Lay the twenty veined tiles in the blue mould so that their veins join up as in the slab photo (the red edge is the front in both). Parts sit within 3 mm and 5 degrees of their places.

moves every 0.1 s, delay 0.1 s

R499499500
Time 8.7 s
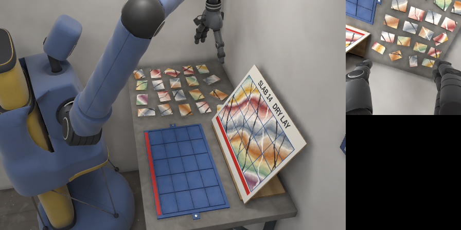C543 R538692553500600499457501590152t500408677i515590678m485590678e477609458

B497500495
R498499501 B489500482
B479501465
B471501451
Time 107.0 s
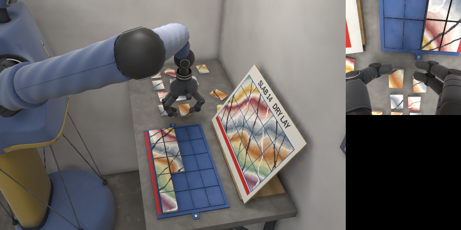C543 R508738506499600499402499482049t500464659i515535661m485535661e478607409

R503500536e511505528
R502503523e508506517
R501507512e506508508
R500509505e505508502
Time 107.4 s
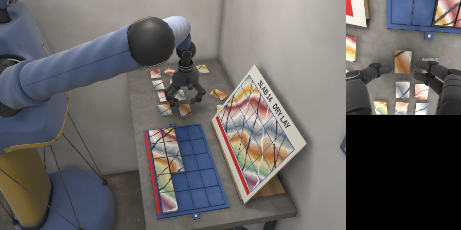C543 R510739520500600499402499482049t500464659i515535661m485535661e483608423

R499509501e504508500
R499507500
R499503501
R499500501
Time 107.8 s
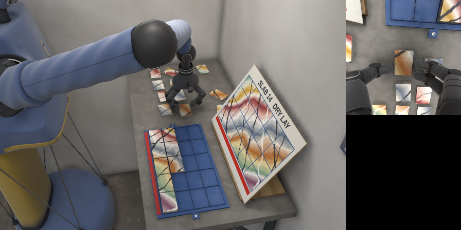C543 R510743520500600500402500482049t500464659i515535661m485535661e485611425

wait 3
R499499501
hold
hold
R499505500
R499511500
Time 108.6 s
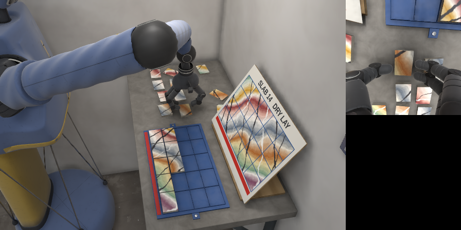C543 R510744520500600500402500482049t500464659i515535661m485535661e485611425

R499512500
R499509501
R498505501
hold
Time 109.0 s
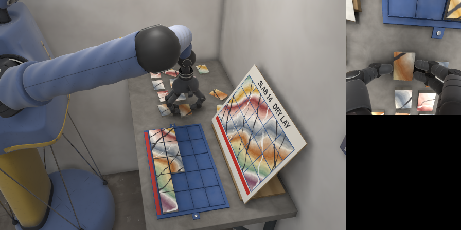C543 R510749520500600500402500482049t500464659i515535661m485535661e487614425

hold
hold
Rt500504500i500495500m500495500
hold
hold
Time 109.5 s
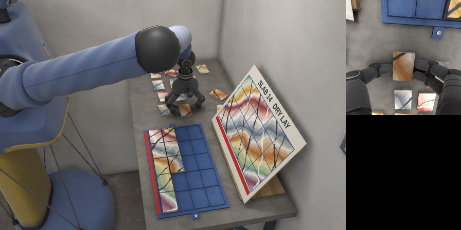C543 R510749520500600500402500482047t500465659i515534661m485534661e487615425

Rt500503500i500499500
Rt500504499i500498499m500498499
Rt500505498i500497498m500497498
R499496501i500496498m500496498
R499490501t500506498
R499482496500504500500i500496499
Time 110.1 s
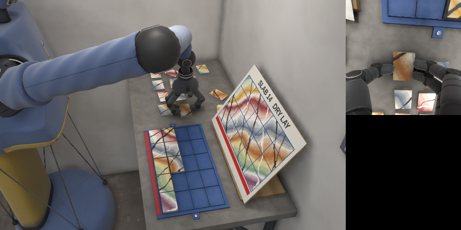C543 R510748520500600500402500482041t500467659i515531660m485531660e487614425

R498476489500509500500t500507497i500495499m500495499e491488484
R497476476500517500500m500495498e488490473
R496483462500528500500e486497460
R495492450500537500500t500508497i500494498m500494498
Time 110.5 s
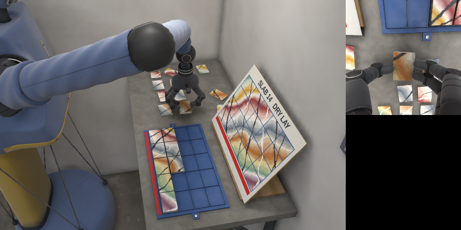C543 R510740514500600500400500497041t500468659i515531660m485531660e482609418

R496496444500541500500
R496498441499543501500t500509496i500493498m500493498e480513445
R495499441499544501500e477512447
R495498441499544500500e474513447
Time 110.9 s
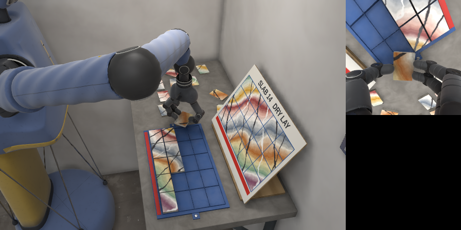C543 R508738491500600501416500554041t500468659i515531661m485531660e474613394

R494498440499544500500e472515447
R495499441499544501500e470515450
R495499441499544501500e468516452
R495498442499543501500e466517455
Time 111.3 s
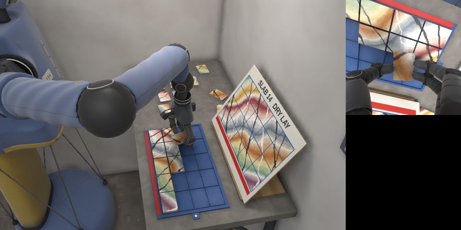C543 R505738464500600501468499595041t500468659i515531661m485531661e461619371

R495498441499544500500e464518456
R495499444499544500500e465518461
R495498448499543500500e467518466
R496499458499543501500e473516474
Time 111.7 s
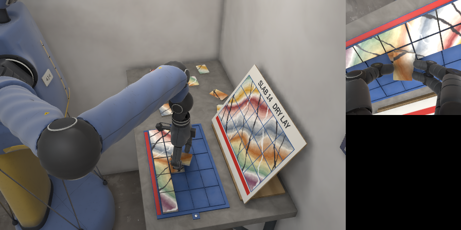C543 R503738439500600501534499594041t500468659i515531661m485531661e444626351

R498500469499543501500e481513482
R499502480499542500500e489511489
R499506491499538500500e496510494
R498508497499531500500e500508498
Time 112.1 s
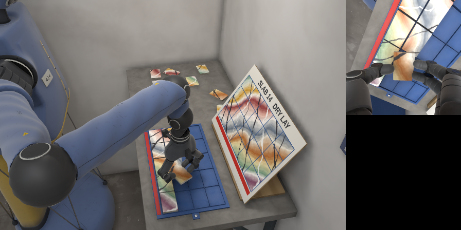C543 R502739424500600501584500554041t500468659i515531661m485531661e435632342

R499508500499524500500
R499505501499515500500
R499502501500508500500
hold
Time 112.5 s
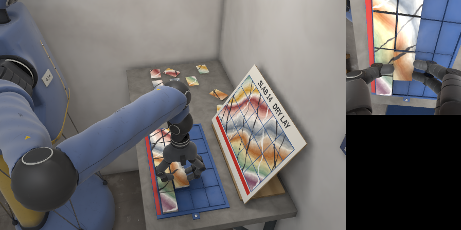C543 R502743423499600500598501520041t500468659i515531661m485531661e435634342

hold
R499498501
hold
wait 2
R499501501
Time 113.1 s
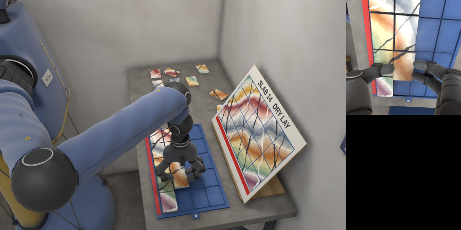C543 R502743423500600500598500518041t500468659i515531661m485531661e435635342

R499504500
R499505500
R499504501
R499503501
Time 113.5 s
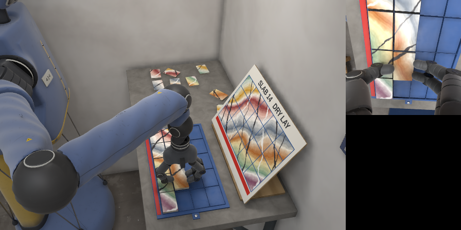C543 R502745422500600500598500518041t500468659i515531661m485531661e435636342

hold
hold
R499499501
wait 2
Rt500507497i500495498m500495498
Rt500502499i500498499m500498499
Rt500499500i500501500m500501500
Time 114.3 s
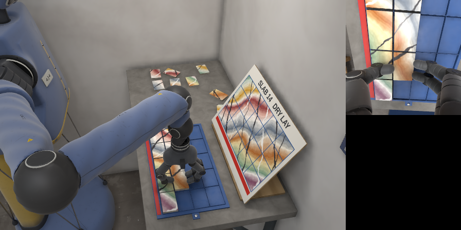C543 R502746423499600500598501518041t500468659i515531661m485531661e436636342

Rt500498500i500502500m500502500
Rt500496500i500504500m500504500
hold
Rt500497500
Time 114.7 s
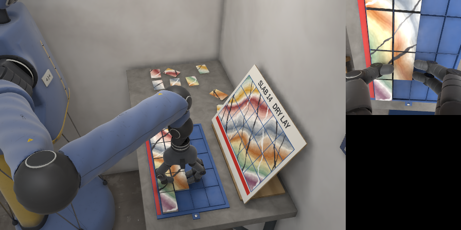C543 R502746423499600500598501518045t500466659i515533661m485533661e436636342

Rt500498500
R499498501
R499493501t500498501
R499486502t500499501
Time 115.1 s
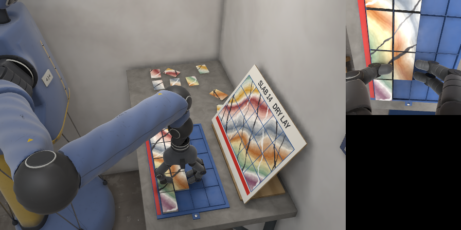C543 R502746423499600500598500518050t500463659i515535661m485535661e436636342

R499481509500496499500t500501500e502491505
R500480519500491500500i500499499m500499499e508486510
R503485533499484500500t500501499e520484519
R505492547499477500500e531485528
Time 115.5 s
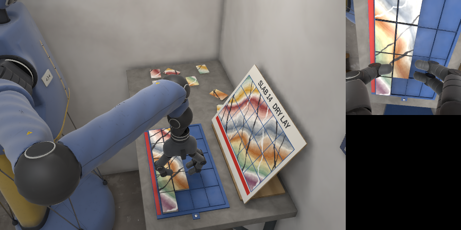C543 R502739428500600500596500527049t500464659i515535660m485535660e437632344

R506497557500472500500e537485536
R506498560500470500500e537486539
R506498561501469500500e537488543
R506499562501468500500e536490544
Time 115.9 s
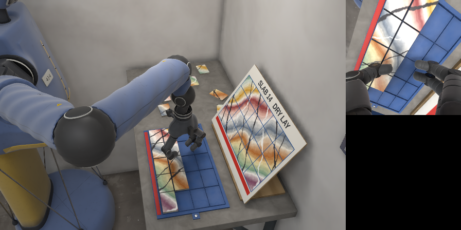C543 R506738452500600499576501564048t500464659i515535660m485535660e453624360

R506498561501468500500e533490545
R505498562501468500500e531490548
R505498561501469499500e529492549
R505499561501469499500e527494549
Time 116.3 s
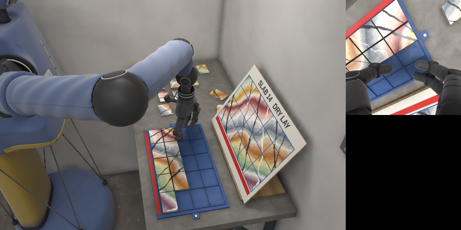C543 R509738479500600499537501593048t500464659i515535660m485535660e469618382

R506499561501470500500e525494551
R506499562501469500500e522495553
R506498561501469499500e519495553
R505498561501469499500e517496554
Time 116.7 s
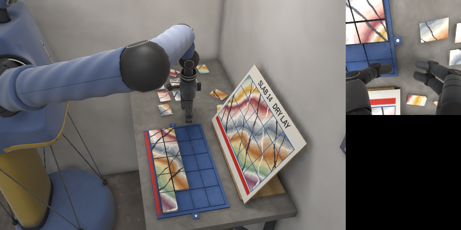C543 R512738505500600499491501600048t500464659i515535660m485535660e480614406

R505498561501469500500e514496555
R505499560501469500500e511497556
R506498561501470499500e509498556
R506498562501469499500e507498558
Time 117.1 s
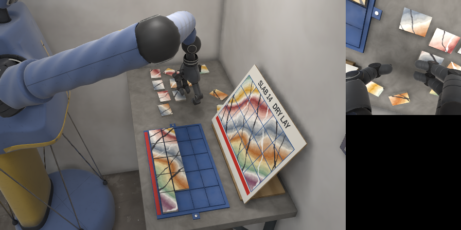C543 R515738531499600500446500584048t500464659i515535660m485535660e487611432

R505499562501469499500e503498559
R505499559501469499500e500498557
R505499554501469499500e498499554
R505498549501469499500e496499549
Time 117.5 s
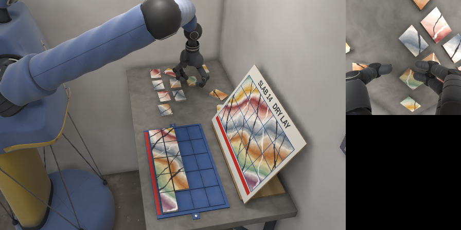C543 R519738558499600500413500550048t500464659i515535660m485535660e488609458

R503500538501470499500e494498540
R502501527501470499500
R501505515501472499500
R500508508501475499500
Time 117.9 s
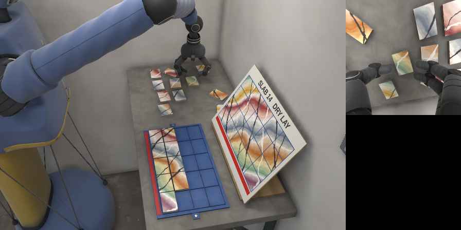C543 R521739573500600500400500506048t500464659i515535660m485535660e485607477

R499510502500480499500
R498508501500486500500
R498505500500492500500
R499502500501497500500
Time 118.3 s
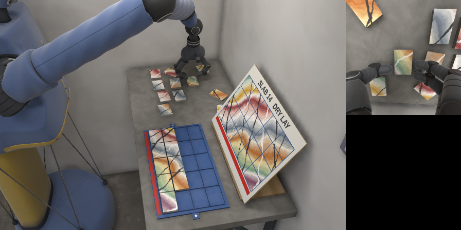C543 R521743574500600500402500479048t500464659i515535660m485535660e485607481

hold
R499499500500500500500
hold
hold
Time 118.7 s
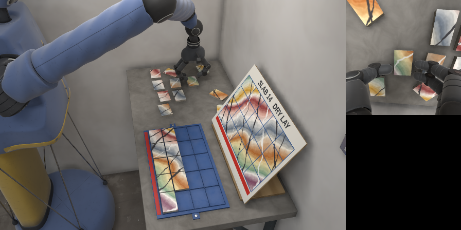C543 R521743574499600501403500477048t500464659i515535660m485535660e485607480

hold
R499505501
R499511500500499499500
R499512500
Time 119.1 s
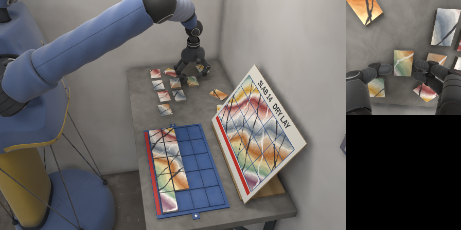C543 R521745574500600500403500477048t500464659i515535660m485535660e485608480

R500509501
R499504501
hold
hold
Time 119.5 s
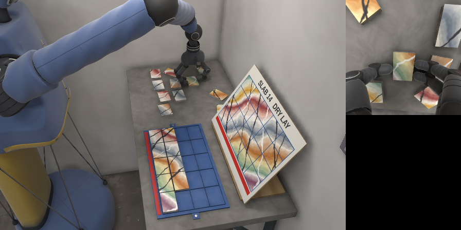C543 R521749573500600500403500477048t500464659i515535660m485535660e486610481

R499499501
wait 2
Rt500504500i500496500m500496500
Rt500505500i500495500m500495500
Rt500504500i500495500m500495500
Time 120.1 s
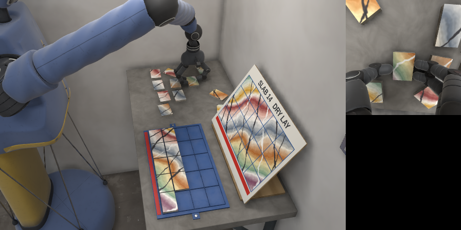C543 R521749573500600501403500477045t500466659i515533660m485533660e486610481

Ri500495500m500495500
Rt500503499i500499499m500499499
Rt500506498i500497499m500497499
Rt500509497i500495498m500495498
Ri500494498m500494498
R499498500t500509497e499500504
R499494500e498497503
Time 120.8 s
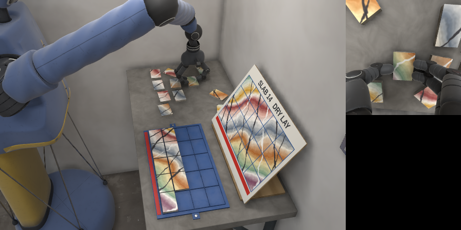C543 R521749573500600501403500477041t500467659i515531660m485531660e486610481

R499487499500501500500t500509496
R498478493500504500500
R498473483500509500500
R497479467500515500500
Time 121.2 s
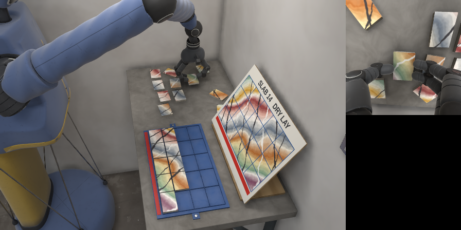C543 R520742571500600501402500481041t500467659i515531660m485531660e485607479

R496488453499521500500e503495455
R495495444499526501500e504499448
R495497440500529501500e503503442
R494499438500529501500e501506439
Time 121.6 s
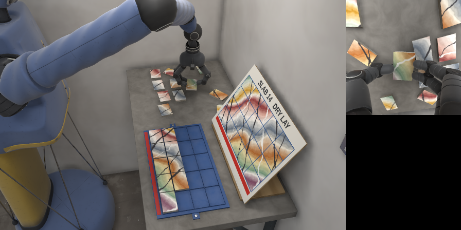C543 R519738550501600500401501515041t500467659i515531660m485531660e485603459

R494499437499529501500e498506440
R494499439499529501500e496506442
R495499438499530501500e493507441
R494499437499529501500e489508441
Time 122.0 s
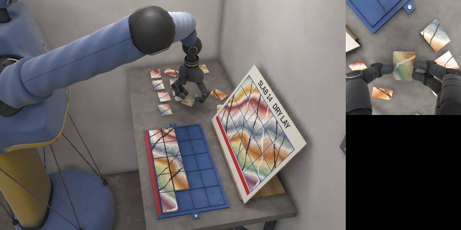C543 R516738522500600501417500556041t500467659i515531660m485531660e483605431

R494499438499529500500e486508443
R494498438499529500500e483509443
R495498438499529501500e481509444
R495499437499529501500e478510445
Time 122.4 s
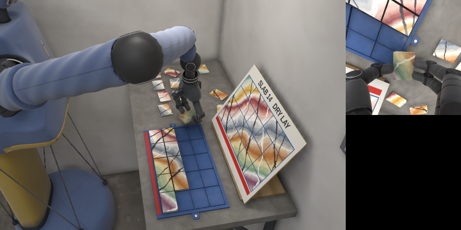C543 R514738495501600501449500586041t500467659i515531660m485531660e477608405

R495499438499529501500e475511446
R494498439499529500500e473512448
R494498438499529500500e470513449
R495498439499529500500e469514451
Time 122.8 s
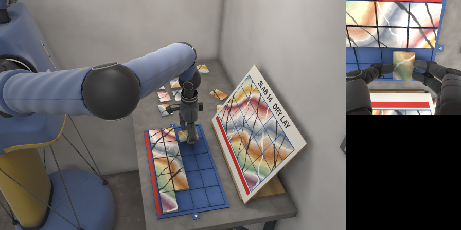C543 R511738467500600501492499600041t500467659i515531660m485531660e465612380

R494499437499529501500e467516453
R494498438499529501500e465516455
R495498438499529500500e463518457
R495498438499529500500e463519460
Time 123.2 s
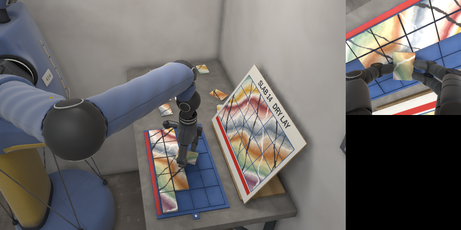C543 R508738440500600501536499593041t500467659i515531660m485531660e449618359

R495498440499529500500e464520464
R495498444499529500500e467521469
R495498450499529500500e471519475
R496499461498529501500
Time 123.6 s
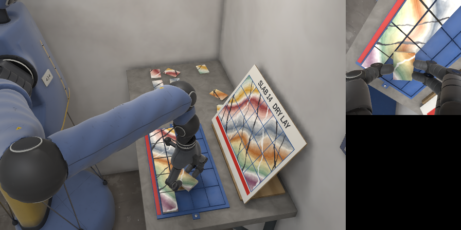C543 R506738414500600501572499569041t500467659i515531660m485531660e432627342

R497500473498528501500
R499503485499526500500
R500506494499523500500e498506497
R499508498499518500500
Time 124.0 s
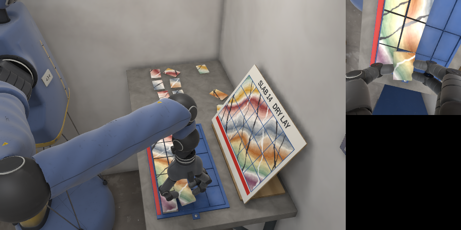C543 R505740403500600501594500534041t500467659i515531660m485531660e424633336

R499506501499513500500
R499503501499507499500
R500500501500503499500
hold
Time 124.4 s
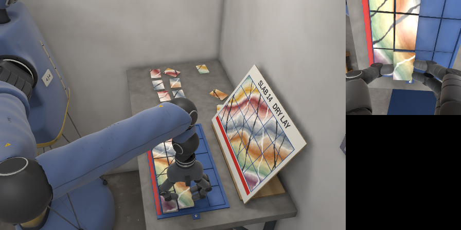C543 R505743403500600500598500518041t500467659i515531660m485531660e425634336

R499498501
hold
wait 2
R499501501
R499504501
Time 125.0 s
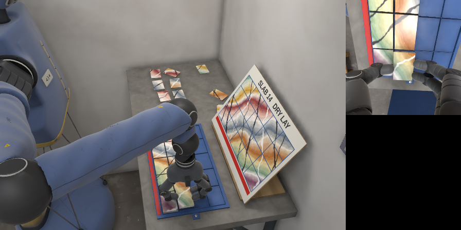C543 R505743403500600500598500517041t500467659i515531660m485531660e425635336

R499505501500499500500
R499505501
R499503501
R499501501
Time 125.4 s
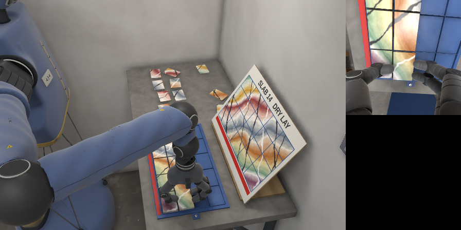C543 R505746403500600500598500518041t500467659i515531660m485531660e425636336

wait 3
Rt500505498i500497499m500497499
Rt500500501i500499500m500499500
Rt500498500i500502500m500502500
Rt500497500i500503500m500503500
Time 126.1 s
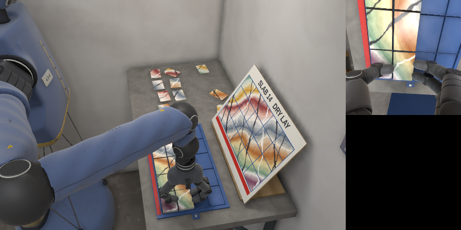C543 R505746403500600500598500518041t500467659i515531660m485531660e426636336

Rt500496500i500504500m500504500
R498499501
Rt500497500
hold
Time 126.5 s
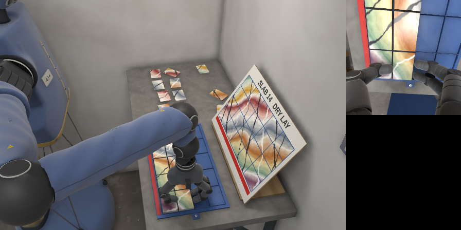C543 R505747403500600500598500518047t500465659i515535661m485535661e425636336

R499496501
R499490501t500498501
R499483506t500500501e500493502
R498478513500501500500t500501500e504488506
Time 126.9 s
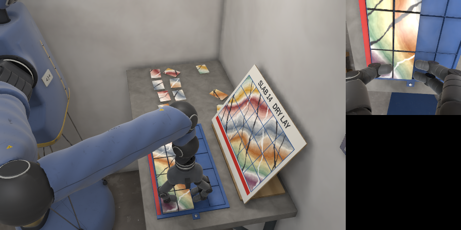C543 R505745403500600500598500518050t500463659i515535661m485535661e425636336

R498481526e512485512
R498489541500501500500t500501499
R498495554500502500500
R499498560500503500500i500499500m500499500e535485530
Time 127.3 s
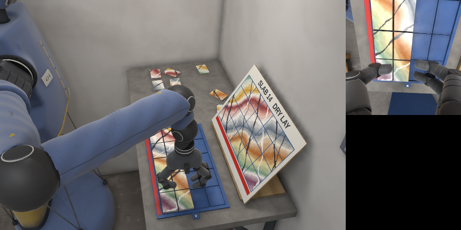C543 R505738414500600500599500517049t500463659i515535661m485535661e430629341

R499499562500502500500e537484534
R499498563500502500500e538487536
R500498564501502500500e538489539
R502498563501502500500e536491540
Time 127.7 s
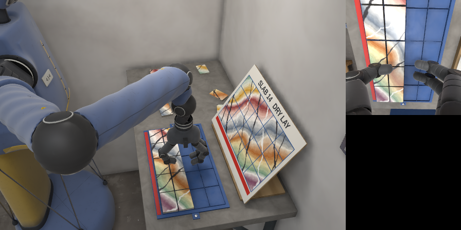C543 R505738440500600499599500513048t500464659i515534661m485534661e447621356

R504499563501503500500e535493541
R505499563501503500500e534494544
R507498562502502500500e531495544
R509499561501502500500e531498547
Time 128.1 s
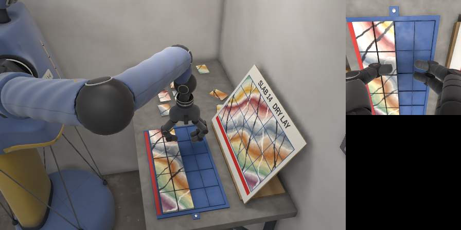C543 R508738468500600499600500509048t500464659i515534661m485534661e464616377

R513498561501502500500e530500549
R516499561501502500500e528501551
R521498559501503499500e525503551
R527499556e524509549
